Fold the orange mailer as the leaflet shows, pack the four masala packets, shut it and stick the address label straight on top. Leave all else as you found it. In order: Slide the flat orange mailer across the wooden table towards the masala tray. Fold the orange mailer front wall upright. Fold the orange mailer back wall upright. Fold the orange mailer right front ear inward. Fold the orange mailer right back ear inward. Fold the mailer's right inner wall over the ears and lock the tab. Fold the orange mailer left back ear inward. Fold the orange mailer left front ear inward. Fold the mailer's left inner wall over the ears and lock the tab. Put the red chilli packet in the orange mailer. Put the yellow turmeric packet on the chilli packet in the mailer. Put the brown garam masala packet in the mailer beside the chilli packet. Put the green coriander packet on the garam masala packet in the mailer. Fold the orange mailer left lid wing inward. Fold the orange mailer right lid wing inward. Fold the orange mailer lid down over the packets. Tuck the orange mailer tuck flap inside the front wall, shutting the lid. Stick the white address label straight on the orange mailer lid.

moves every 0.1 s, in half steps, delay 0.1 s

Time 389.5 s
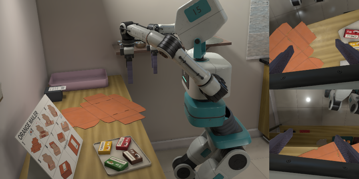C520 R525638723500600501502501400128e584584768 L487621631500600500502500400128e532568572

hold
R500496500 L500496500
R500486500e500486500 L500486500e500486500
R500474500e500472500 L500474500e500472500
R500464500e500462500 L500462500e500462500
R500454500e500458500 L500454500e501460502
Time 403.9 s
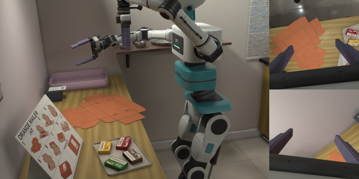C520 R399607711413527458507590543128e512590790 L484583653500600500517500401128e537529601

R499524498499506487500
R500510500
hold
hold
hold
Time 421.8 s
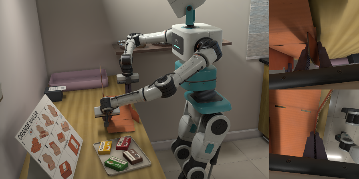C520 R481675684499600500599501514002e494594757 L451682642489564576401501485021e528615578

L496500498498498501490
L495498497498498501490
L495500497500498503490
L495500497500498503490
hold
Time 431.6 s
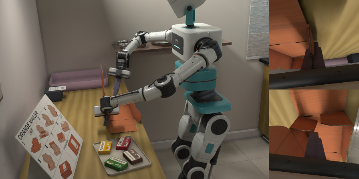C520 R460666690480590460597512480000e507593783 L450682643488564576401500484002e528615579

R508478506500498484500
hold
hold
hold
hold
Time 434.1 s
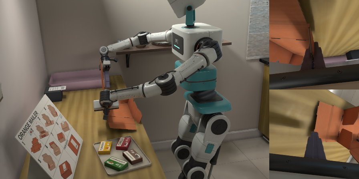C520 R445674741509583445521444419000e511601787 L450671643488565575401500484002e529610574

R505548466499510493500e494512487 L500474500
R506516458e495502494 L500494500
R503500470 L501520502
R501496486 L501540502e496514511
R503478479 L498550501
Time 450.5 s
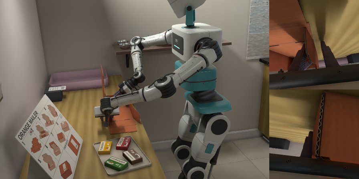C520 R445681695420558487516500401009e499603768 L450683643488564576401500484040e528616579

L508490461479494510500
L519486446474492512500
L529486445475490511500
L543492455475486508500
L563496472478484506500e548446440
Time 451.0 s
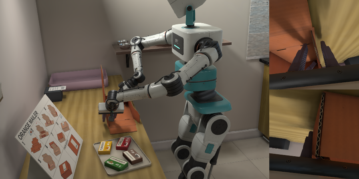C520 R445681695420558487516500401009e499603768 L455680631476576560403487478040e539606561

L564498500483480504500
L550500533484478503500
L537500555484478503500e484484509
L518498569483478504500e467512529
L498496574484478506500e451524548
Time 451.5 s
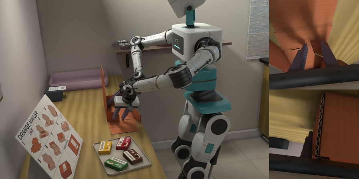C520 R445681695420558487516500401009e499602768 L468679637462583540410477462040e540599559

L471494570490482506500e443520560
L455498561495490504500e448510559
L449500542
L455500521
L473498508
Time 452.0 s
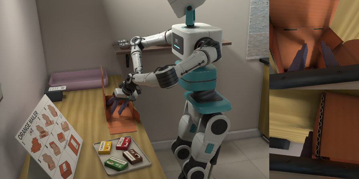C520 R445681696420558488515500401009e499602768 L459679653455584529416471455040e527601572

L500494500500500500460
L539476493
L570458487500502494500
L574440481501508486500
L568436475502514477500
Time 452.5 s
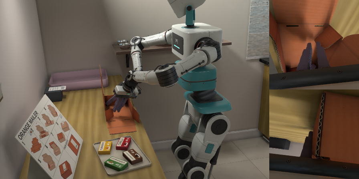C520 R445681696420558488515500401009e499603768 L467672651458586530414474456000e532596566

L575454467500514476500
L583476462500510479500e541472459
L589492460501508483500e550482457
L589506465501508486500
L582530484
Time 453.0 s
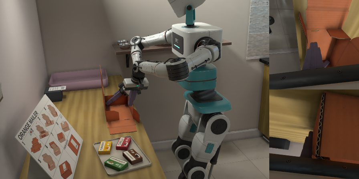C520 R445681696420558488515500401009e499602768 L489663642477591534407490465000e544590554

L565554505500502494500
L529572518
L496576514
L478552477
L467520444e521492484
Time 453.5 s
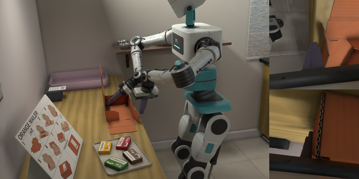C520 R445681696420558487515500401009e499602768 L499678643481592535406493466000e544597555

L453504440500500497500
L436500460501502492500
L425500493501502489500
L426498527501502489500
L442500555502502490500
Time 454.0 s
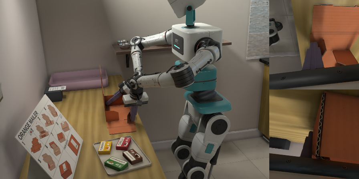C520 R445681696420558488514500401009e499603768 L483681634488593536405500468000e538597559

L464500571501500492500
L493500577500500494500e454500551
L517500575
L530500562500500500500
L528500545
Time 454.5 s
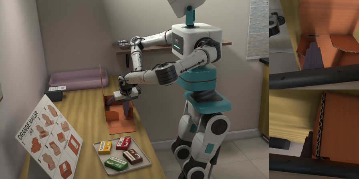C520 R445681696420558488515500401009e499603768 L479681653494593537405506469000e527598571

L517500522
L501498504
L470486487
L447470472500496500500
L450452470501490502500
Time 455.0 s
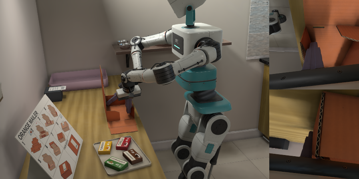C520 R445681695420558487516500401009e499602768 L477678655494593537405506468000e526597573

L462440469501482502500e507464483
L471432470500478503500
L478436474500478503500
L487462485
L495490494500496500500
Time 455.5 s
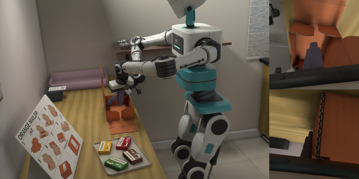C520 R445681695420558487516500401009e499603768 L469662647486592536412504453000e528589568

hold
hold
hold
hold
L500502500
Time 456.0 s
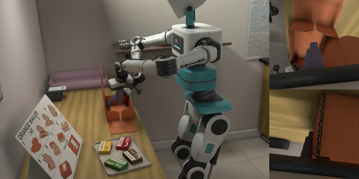C520 R445681696420558487516500401009e499603768 L469662647486592535412505452000e528589568

hold
L500502500
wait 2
L500500497502498499500
L504500478505488493500
L507498457507476486500
L509498447510472484500
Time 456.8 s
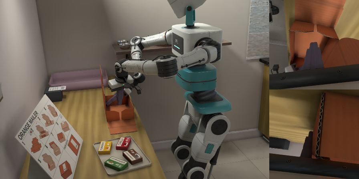C520 R445681696420558487516500401009e499603768 L469662644487592537416509447000e531589565

L508498445510472484500
L509498447510472484500e530500471
L509500447510472484500e532498472
L509500447508472482500e529498475
L509500447508472482500
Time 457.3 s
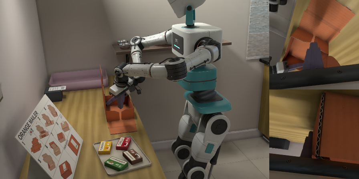C520 R445681696420558487516500401009e499602768 L472661629490590542436527428000e540590557

L509498447510472484500
L509496447510470484500
L511500445508472482500
L509502447510472484500
L508508448510472484500
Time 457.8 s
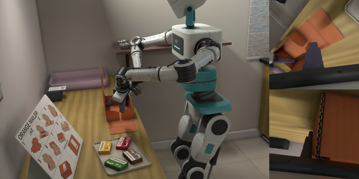C520 R445681696420558487516500401009e499603768 L475661614492588548463542417000e549591551

R498500501 L508516448510472484500
R498486501 L508526451510472484500e521508490
R497470500 L508534454510472484500e513506494
R499462498 L507546459510472484500
R502462499 L505556466508474485500
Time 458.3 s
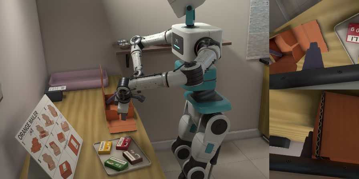C520 R445678696419558488515500401009e499601768 L477666601492584553491553416000e554593548

R499462498 L502564487507478486500
R500464500 L499568511505482490500
R500478500 L495546534503490495500
R500498500 L493516543500496497500
R500526500e496510490 L494500529
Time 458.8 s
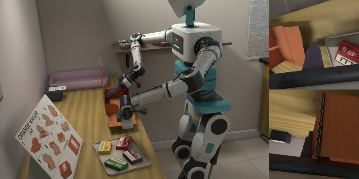C520 R445669696419557488515501401009e500597771 L477682601491581557513558420000e552600550

R500548500 L498496513e497492500
R499558498 L497476521
R502556499 L494454539500500500510
R503534497 L494442545
L494438545500500500536
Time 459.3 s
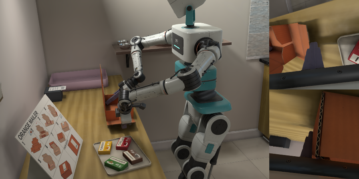C520 R445681696419557488515501401009e499603768 L476677608491582556513557419000e550598551

L491444548
L489450555501502502540
L489460560501502502530e476478513
L488472566500500500500
L488484566493500498500
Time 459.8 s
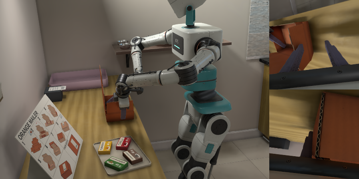C520 R445681696419558487516500401009e500603768 L473662624491582556513557419066e544591554

L488494563487500498500
L491502553478500496500
L494508542471500494500
L495512531466500495500
L495514525465500493500
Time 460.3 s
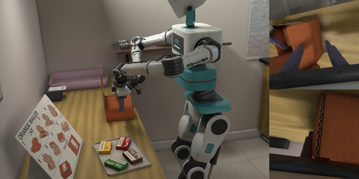C520 R445681695419558487516500401009e500603768 L471662638494592539515540409066e530584566

L497518521465500493500e448468571
L496522517466502495500
L495526510467502499500
L492530507470500505500
L484528503478498517500
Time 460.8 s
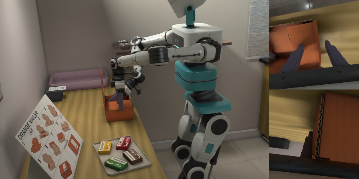C520 R445681695419558487516500401009e499603768 L470667643496600507515508402066e519578585

L477526498487498527500
L476526494489500533500
L476526494490500535500e498490507
L476524494492500536500
L475524490493500535484
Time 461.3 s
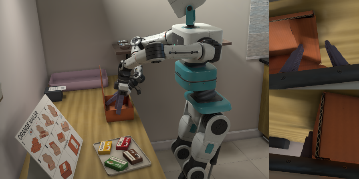C520 R445681696419558487516500401009e499603768 L465673643472596495516500401066e518576587

L477524488492500533500
L477524488489500533500
L477520488488500535500
L477518486488500535500
Re500508497 L475514490489502536500e497556505
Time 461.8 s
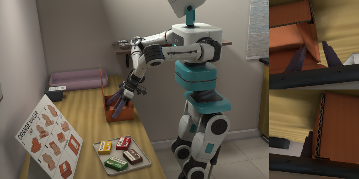C520 R445681696419558487516500401009e499603768 L459678641443581488515496401050e516581590

L478510493491502532460e502562499
L485506495496500520460e503542497
L491502487499498508477
L495508497504496502500
L497506500508496501500
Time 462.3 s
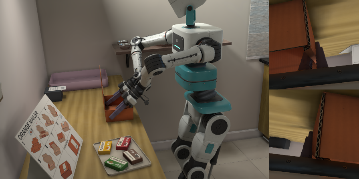C520 R444681696419558488515500401009e499603768 L456679639426566488514498401009e517591587

L496506498513498502500
L494506500513498502500
L496508498503500500497
L497506500493502498505
L496506501493500498500
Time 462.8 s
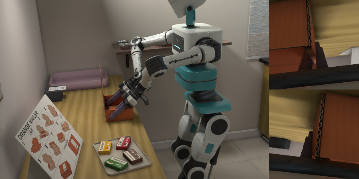C520 R445681696419558488515500401009e499603768 L456680639425565489516502401009e518592586

hold
hold
hold
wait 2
L494512500496498511509
L494516500496498522500e507556502
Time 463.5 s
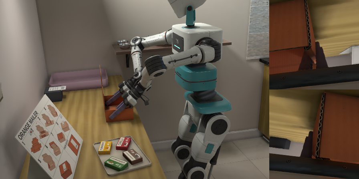C520 R445681696419558488515500401009e499603768 L455680639423563488515500401009e518594587

L496522498498498523500e508562506
L500526500497498518500e503546513
L501528502499498511500e505540509
L503536500e508544506
L503542500e509548508
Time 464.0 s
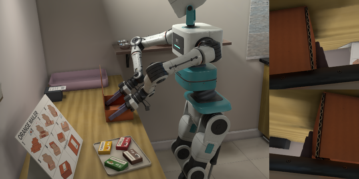C520 R445681696419558488515500401009e499603767 L454680639417554487515501401010e519601587

L503546500e509548508
L503546500e508546512
hold
hold
hold
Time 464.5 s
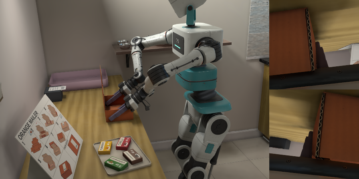C520 R445681696419558488515500401009e499603767 L454681639418556488515501401010e520603585

R502506499 L500522500497500505500
R502504499500498500527 L497504500498500501526
L496498501500500503500
hold
hold
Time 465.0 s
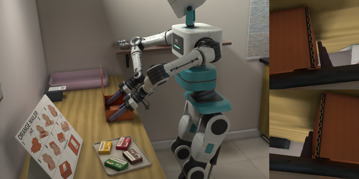C520 R445681696419558488515500401009e499603768 L454681639419557488515500401036e520603585

hold
hold
R501498502500500500500 L502498499499498498500
R514472504502502487500 L514474501501498486500
R527444506506502473500e497436518 L525446505505500472500e499436474
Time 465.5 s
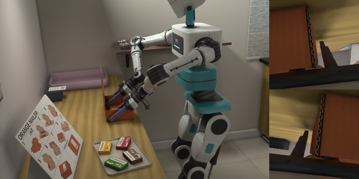C520 R446679696422561488515500401036e499600769 L456679639421560487516500401036e520601584

R535432507505500466500e499420520 L532434504507500465500e502418475
R535434507505500464500e503422519 L534434505505500464536
R533440514505500464500e509430519 L534440500507498465500e503458492
R531448523505500464500 L536448490507492468500
R525468541505500464500 L539468469510484475500
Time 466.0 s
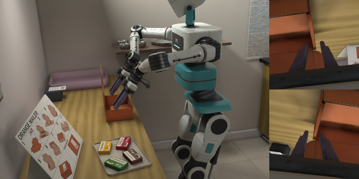C520 R455662699446584492515500401036e501581775 L465662639445583490519501402059e522584577

R520486562507500465500 L538486449511474482500e527470461
R518494572507500465500 L536500437512470487500e531480460
R516496573505500464500 L534502436512468487500
R516498573505500464500 L529504433512466487500
R515496572505500464500e516492518 L520504432512468487500
